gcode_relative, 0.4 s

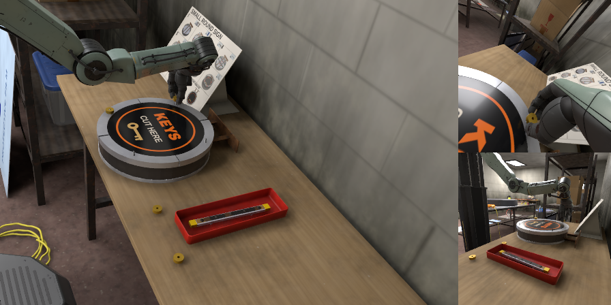R 708 135 111, 0 1 -100, 10 100 1, 18, tips 20 37 148, 30 75 150, 8 73 149, -13 51 67. Base. Camera 76 -1087 908, 48 65 -59, 86 -49 16

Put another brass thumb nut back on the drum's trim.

G91 G1 X0.4 Y-0.5 Z-7.5 A0.0 B0.0 C0.0 S3.0
